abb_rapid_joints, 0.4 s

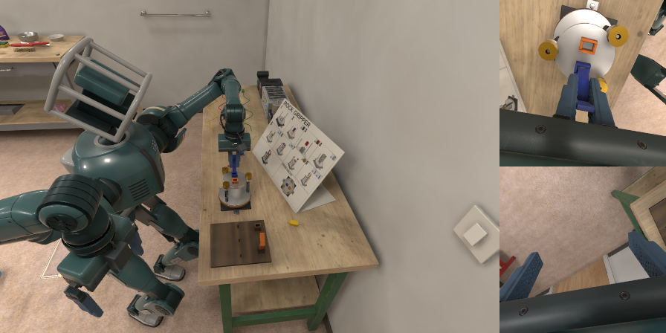R joints 6 131 22 100 -43 105 -157, 317 -361 333, 0 0 -100, 0 100 0, 110. L joints 125 51 -102 120 -63 93 2, 353 186 176, -1 0 -100, -92 -40 1, 14. Torso joints 248. Base. Camera 606 -522 820, -20 73 -66, 96 29 3
T_ROB_R: MoveAbsJ [5.6,130.5,22.1,100.4,-43.4,104.7,-157.0], vmax, fine, tool0;
T_ROB_R: g_MoveTo 110.0;
T_ROB_L: MoveAbsJ [124.8,50.9,-101.5,120.2,-62.8,93.0,1.5], vmax, fine, tool0;
T_ROB_L: g_MoveTo 13.7;
Set_torso [247.8];
Set_base [0.0,0.0,0.0];

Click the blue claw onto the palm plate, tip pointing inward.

T_ROB_L: MoveAbsJ [123.9,51.1,-101.9,120.7,-63.8,92.2,1.7], vmax, fine, tool0;
T_ROB_L: g_MoveTo 7.9;
